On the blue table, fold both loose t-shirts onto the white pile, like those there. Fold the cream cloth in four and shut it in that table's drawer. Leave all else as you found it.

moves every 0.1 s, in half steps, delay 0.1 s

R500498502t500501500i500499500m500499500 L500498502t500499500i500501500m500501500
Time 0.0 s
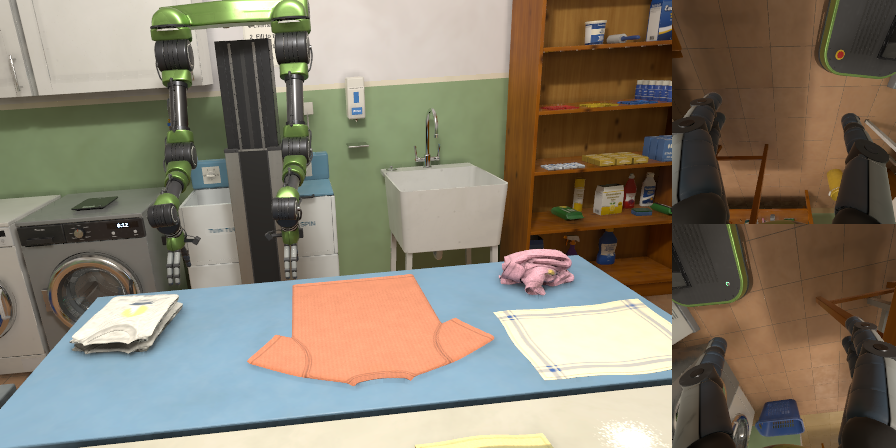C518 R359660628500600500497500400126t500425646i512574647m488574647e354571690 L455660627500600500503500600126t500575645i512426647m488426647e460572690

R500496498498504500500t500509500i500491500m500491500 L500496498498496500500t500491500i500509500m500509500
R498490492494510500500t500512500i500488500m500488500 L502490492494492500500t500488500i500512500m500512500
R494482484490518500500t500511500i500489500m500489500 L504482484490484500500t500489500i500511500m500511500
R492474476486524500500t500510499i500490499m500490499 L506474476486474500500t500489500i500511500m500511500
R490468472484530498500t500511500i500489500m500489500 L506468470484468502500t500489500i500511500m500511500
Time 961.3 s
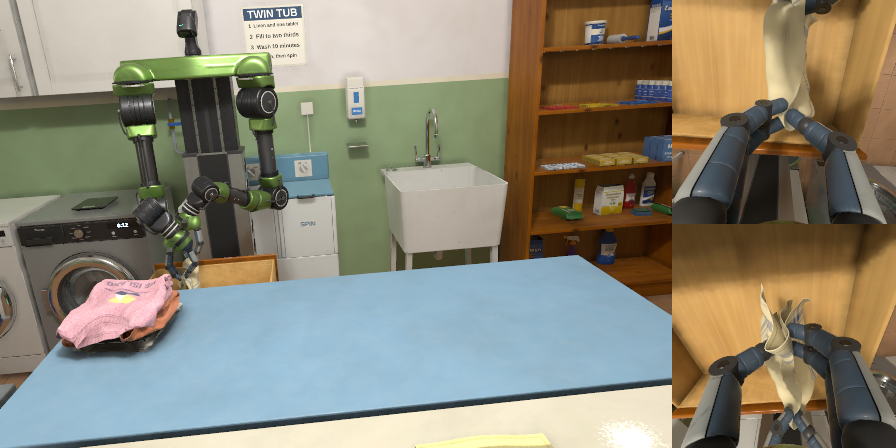C518 R368656608500600503400500493000t500494641i512510644m488510645e323621684 L365650639502597477400500492000t500510645i512496648m488495646e429623720

R500502502
hold
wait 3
R496500500 L496502502
R490502499 L490502501
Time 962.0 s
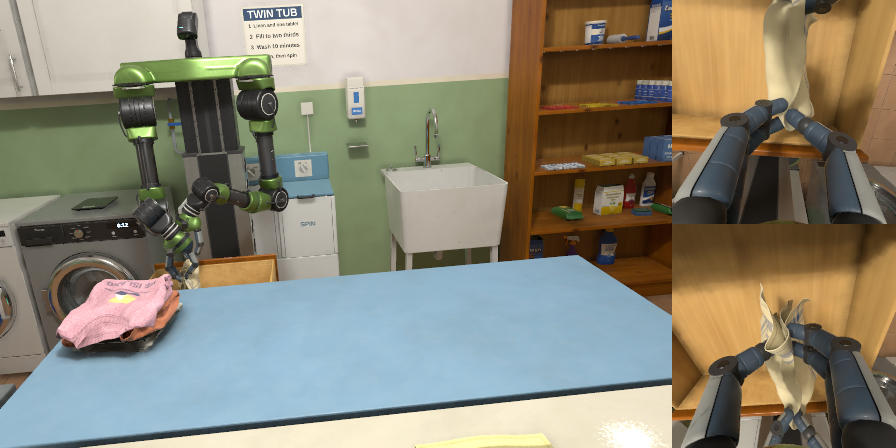C518 R368656608500600503400500493000t500494641i512510644m488510645e323621684 L365650639502597477400500492000t500510645i512496648m488495646e429624720

R482504499498500500500 L482504501
R476506496 L476506498
R474508496 L472508498502500500500
R474510494498500500500 L470512498
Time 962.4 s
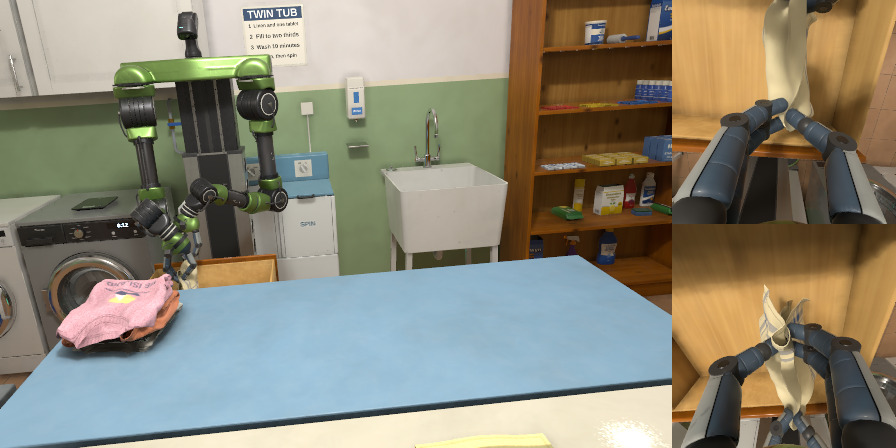C518 R365657607500600502400500493000t500494641i512510644m488510645e322621685 L362651639502597477400500492000t500510645i512496648m488495646e428624718

R474516496496498500500 L474516498
R478518496 L478518498502500500500
R488522499496498502500 L488522501502500502500
R500524500498500506500 L500524502502500504500
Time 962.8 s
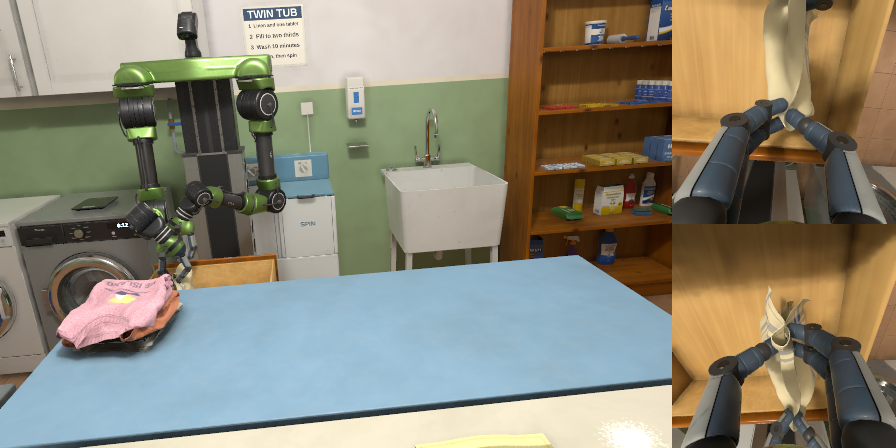C518 R361659606500600501400500492000t500494641i512510644m488510645e320622686 L358654638502598478400500492000t500510645i512496648m488495646e427624716

R510524501497500508500 L512524503500500506500
R518522501497500508500 L518522503499500508500
R522520504498500506500 L522520506499500508500t500484493i500515493m500512495
R522520504498500506500 L524520506499502508500t500482490i500517491m500514493
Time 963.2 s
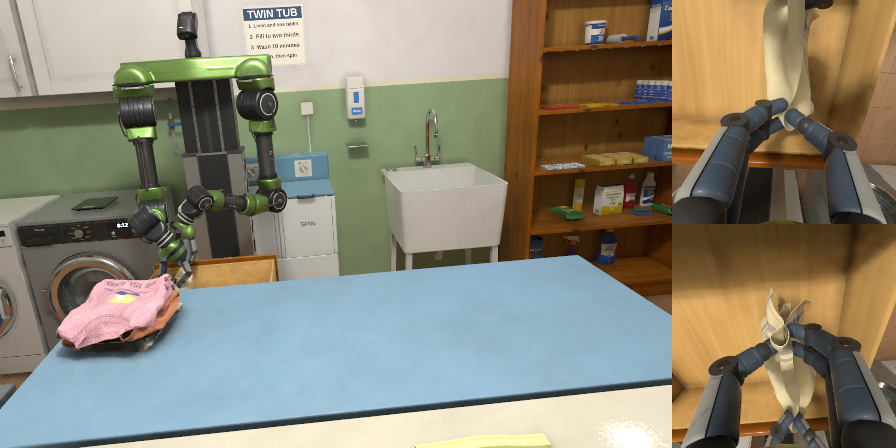C518 R362663606496600500400496492000t500494641i512510644m488510645e321622686 L360658638499598478400497492000t500510645i512496648m488495646e429624720

R522520504500500506500 L526520506499502508500t500479489i500519490m500516492
R522518502499500508500 L526520504t500477487i500521488m500517490
R522516502499500508500 L526520504500500506500t500475485i500523487m500519489
R522516502497500508500 L526518504499500508500t500474485i500524487m500520489
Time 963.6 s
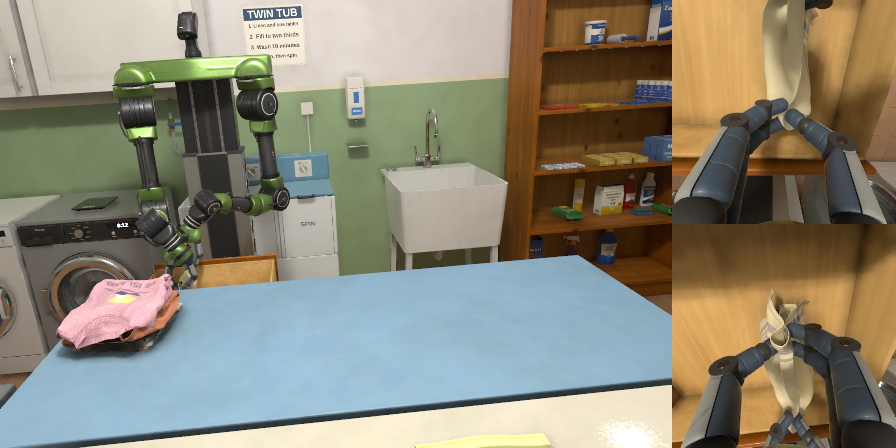C518 R366667607492600500401492492000t500494641i512510644m488510645e323621685 L364661639494597478401493493000t500509645i512496647m488496646e431623724

R522516502497500508500 L526518506
R522516502497500508500 L526518506497502508500
R522514504499500508500 L526518506499502508500
R522516504499500508500 L526518506499502508500
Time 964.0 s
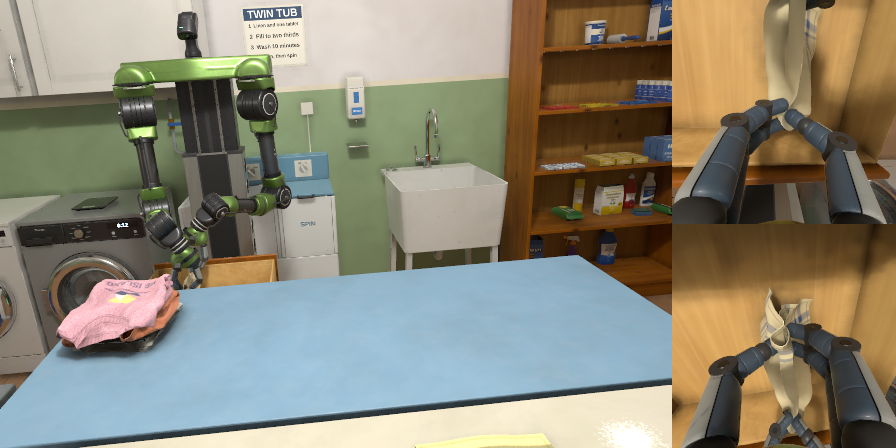C518 R369669607488599499401488492000t500494641i512510644m488510645e324621685 L368664639491597477401489493000t500509645i512496647m488496646e432623728

R522516502499500508500 L526518504499500508500
R522516502499500508500 L526518506500500506500
R522516502499500508500 L526520506500500506500
R522514504497500510500 L526518506500502506500
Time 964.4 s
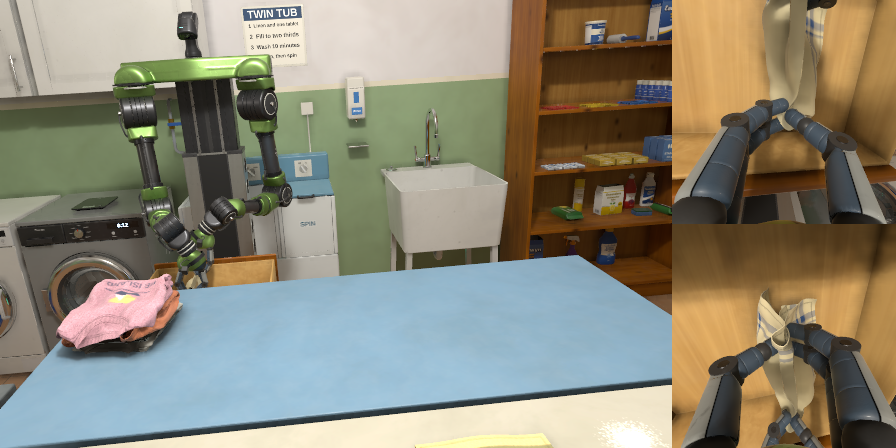C518 R372672607483599499402483492000t500494641i512510644m488510645e326620683 L372667639487596477401485493000t500509645i512496647m488496646e433622732

R520514503497500510500 L526520506499502508500
R520514503497500508500 L526518506499502508500
R518514501499500508500 L522516506
R516512501500500506500t500517491 L518514503500502504500
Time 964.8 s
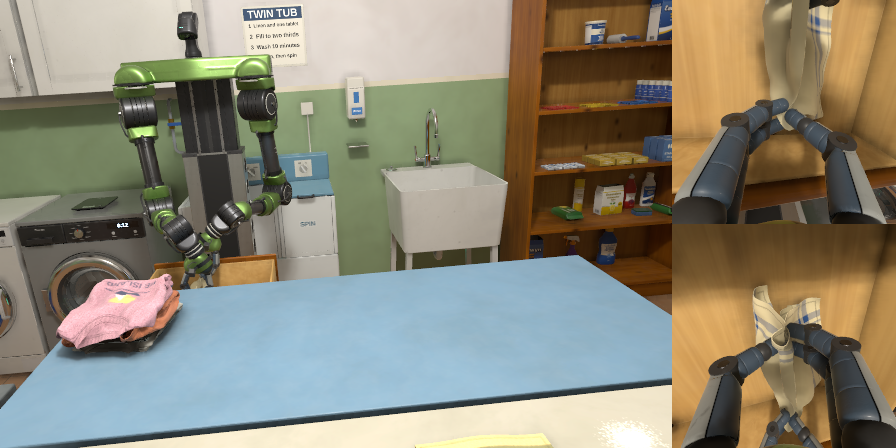C518 R376675607478598498403478492000t500494641i512510644m488510645e329620682 L376670640482596477402480494000t500509645i512497647m488496646e432622735

R512508501 L514512503500502504500
R508506501500500504500 L510508505
L508504505
L504502504
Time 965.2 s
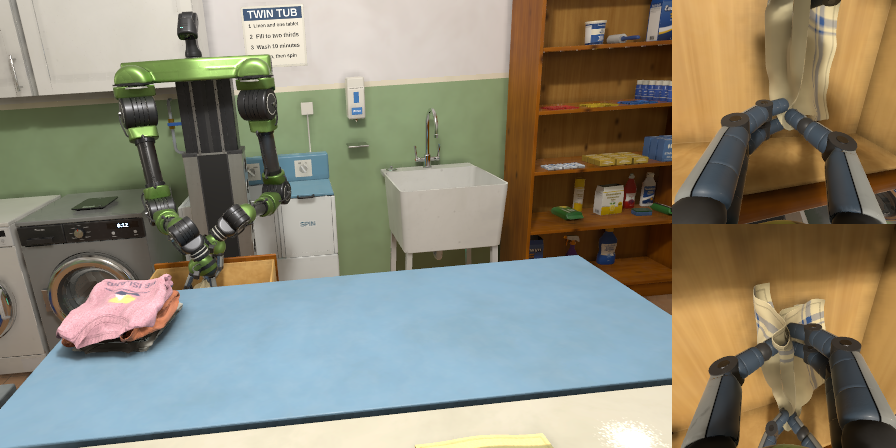C518 R378676607475597498403475492000t500494641i512510644m488510645e330619681 L378672640480595477403478495000t500509645i512497647m488496646e432621736

L502502504500500500500
R500498502 L500500504
hold
hold
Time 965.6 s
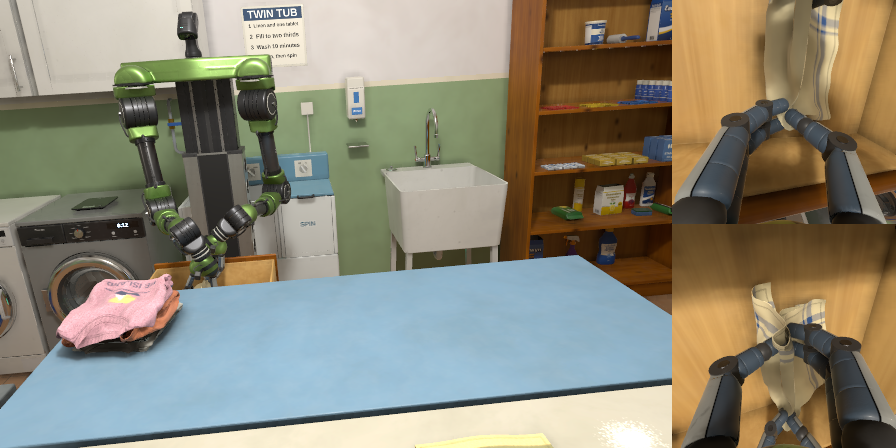C518 R378676608475597498404475492000t500494641i512510644m488510645e330619681 L378672640480595476403478494000t500509645i512497647m488496646e432621737

R502500502 L500500502
R506502502 L504502502
R510502501498500502500 L510502503
R512502501 L512504505500500502500
R512504503 L514504505
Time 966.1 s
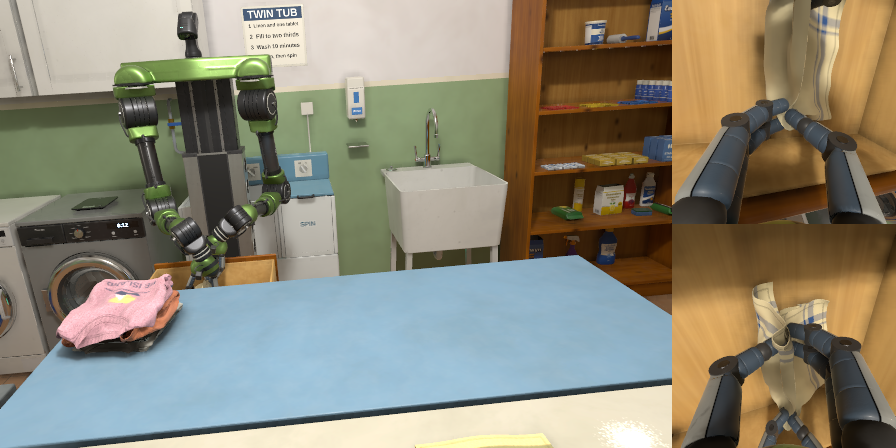C518 R379677608474597498404474492000t500494641i512510644m488510645e331619681 L379673640480595477403478494000t500509645i512497647m488496646e431621737

R512504503500500502500 L514504505500502504500
R514504503500500504500 L514504505
R514504501 L514504503
R516502501500500504500 L514506503500500502500
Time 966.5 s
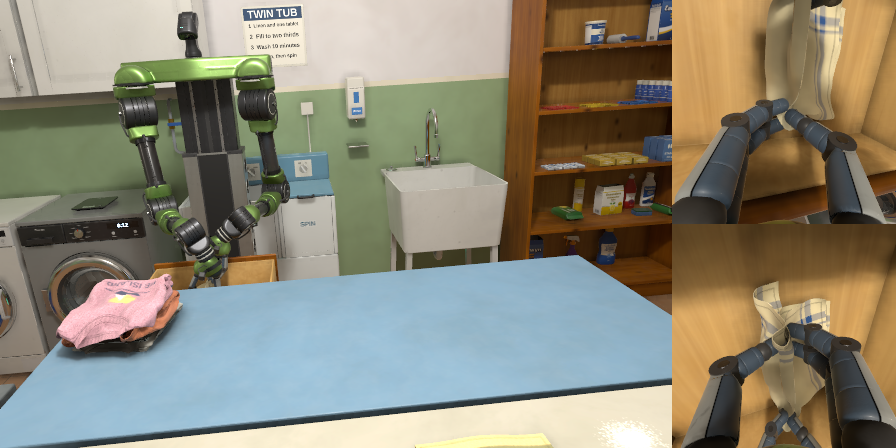C518 R381677608473596498404473492000t500494641i512510644m488510645e332619680 L382673640478595476403476495000t500509645i512497647m488496646e430621738

R514502501 L514506503500500502500
R514504503 L514506505500500502500
R514504503498500502500 L514504505500500502500
R514504503498500504500 L514504505500500502500
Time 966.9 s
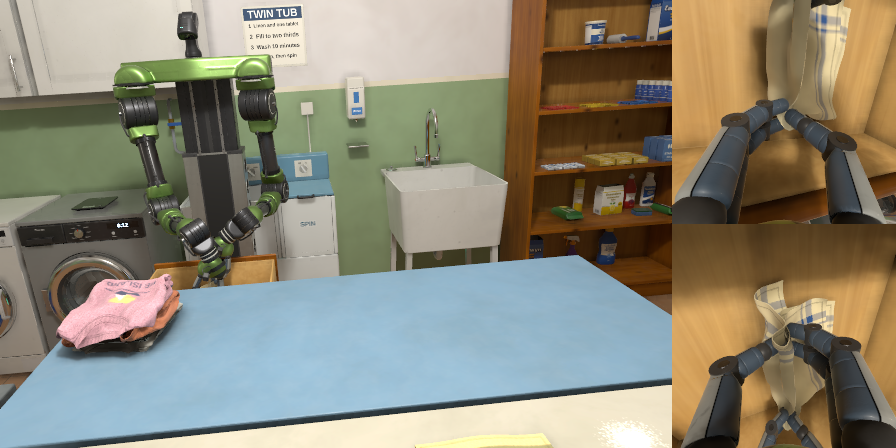C518 R383678608471596498405471492000t500494641i512510644m488510645e334618679 L384674640477594476403475495000t500509645i512497647m488496646e429621739

R514502503 L514504505
R514502503500500504500 L514504505500502502500
R512502501 L514504503500502502500
R514504501 L514504503
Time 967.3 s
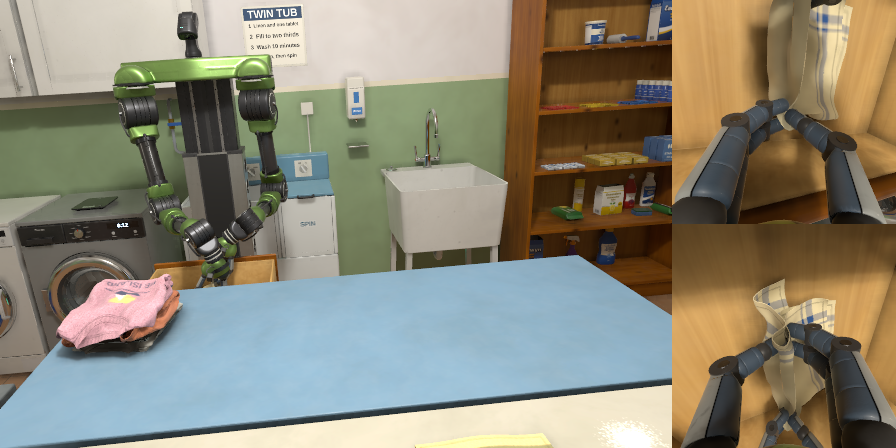C518 R386679608469595497405469492000t500494641i512510644m488510645e335617678 L386675641476594476404474495000t500509645i512497647m488496646e428620740

R514504501500500502500 L514506503500500504500
R514504503500500504500 L514506503
R512502503 L514506503
R512502503500500504500 L514504503500500502500
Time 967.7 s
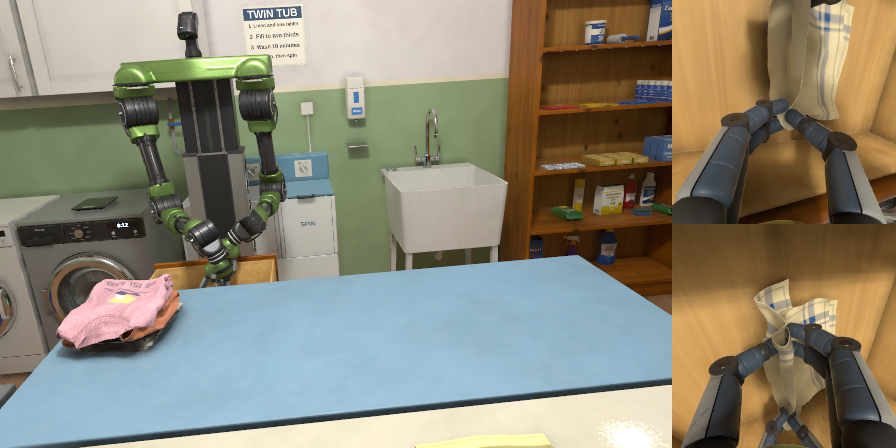C518 R388679609468595497406467492000t500494641i512510644m488510645e337617677 L389676641474594476404472495000t500509645i512497647m488496646e427620741

R512502503 L514504503
R514504501498500504500 L514504503500502502500
R514504503498500504500 L514506503500502502500
R514504503500500504500 L514506503
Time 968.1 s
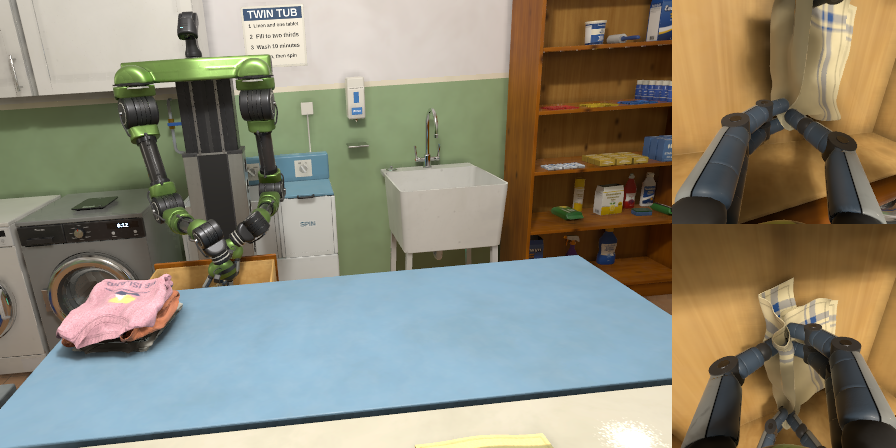C518 R390680609466594497406466493000t500494641i512510644m488510645e339616676 L391677641473593476404471495000t500509645i512497647m488496646e426620741

R514502503500500504500 L514506503500500502500
R514502501500500504500 L514504505500500504500t500476486i500521488m500518490
R512502501500500504500 L514504505t500482490i500517491m500514493
R512502501500500504500 L514506503t500487494i500512494m500509496
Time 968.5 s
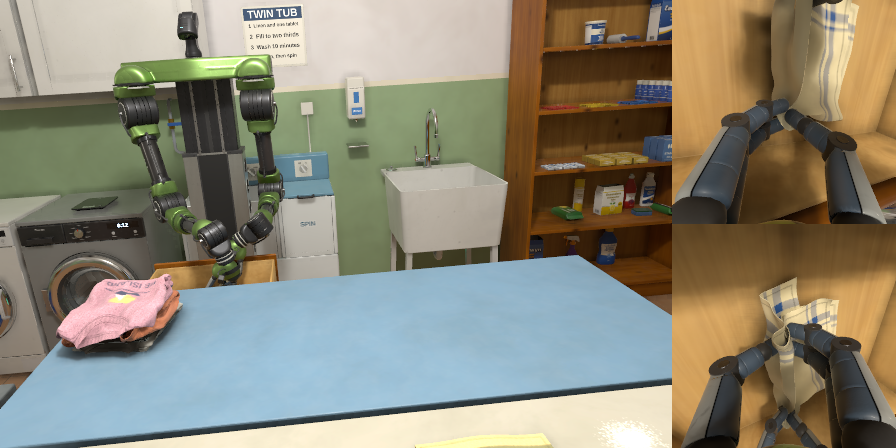C518 R392681609463593497407463493000t500494641i512510644m488510645e341615675 L393678641471593476405469495000t500509645i512497647m488496646e424620741

R512502503500500504500 L512506503500500502500t500486493i500514493m500511495
R514502503500500504500 L512506503t500482492i500516492m500513494
R514502503498500504500 L514504503500502502500t500480490i500518491m500515493
R512502503498500504500 L514504503500502502500t500486494i500513494m500510496
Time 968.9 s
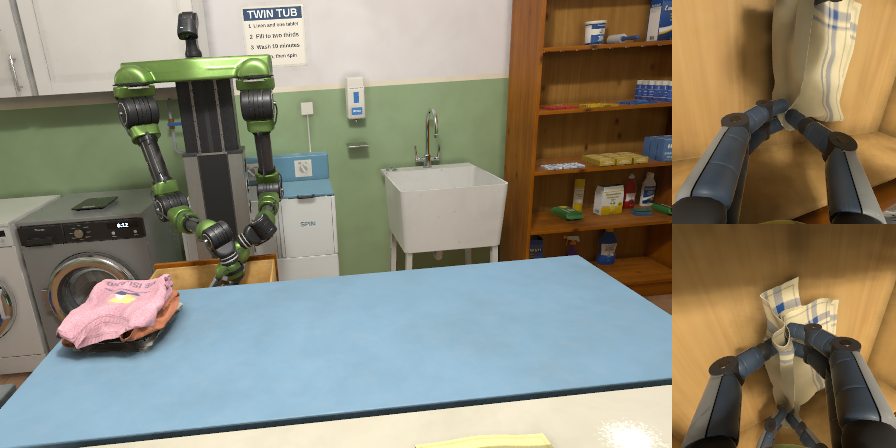C518 R394681609461592497408461493000t500494641i512510644m488510645e343614674 L395679641470592476405468495000t500509645i512497647m488496646e423620741

R512504503500498504500 L514504503t500488495i500512495m500509496
R512502501500498504500 L514506503500500502500
R514502501500500504500 L514506503500500502500i500512494
R514502501500500504500 L514506503500500502500
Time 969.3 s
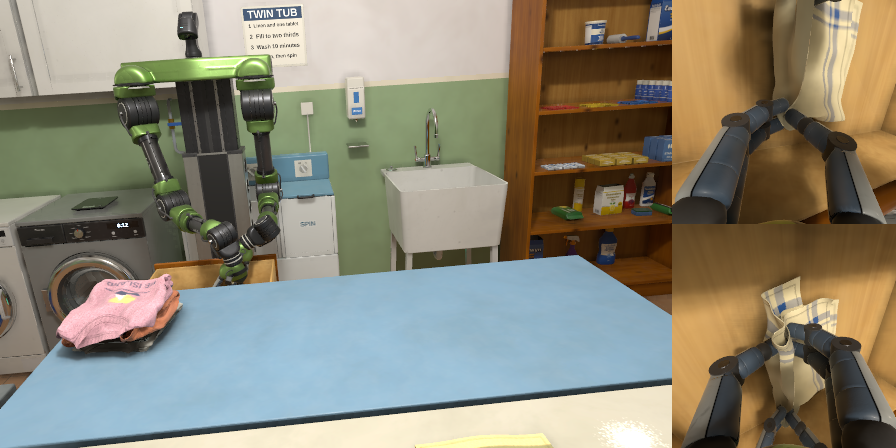C518 R396682609459591496409459492000t500494641i512510644m488510645e346612673 L398680642469592476406467496000t500510645i512497648m488496646e422620740

R514502503500500504500 L514504503500500502500
R512502503500500506500 L514504503500500502500
R512502503 L512504503
R514502503500500504500 L512506503
